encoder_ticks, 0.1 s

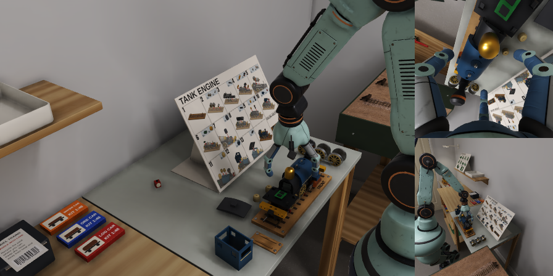R joints 31 1 138 -13 32 3, 225 -203 115, -7 -19 -98, 92 -39 0, 117, tips 0 -67 147, 57 33 146, -57 33 146. Torso joints 243. Base. Camera 191 708 744, 24 -82 -52, -96 -26 -3
2403,2059,3616,1905,2412,2079,117,0,-67,147,57,33,146,-57,33,146,243,0,0,2048

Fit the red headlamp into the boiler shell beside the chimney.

2401,2026,3592,1925,2467,2065,117,0,-66,147,57,33,146,-58,34,146,243,0,0,2048
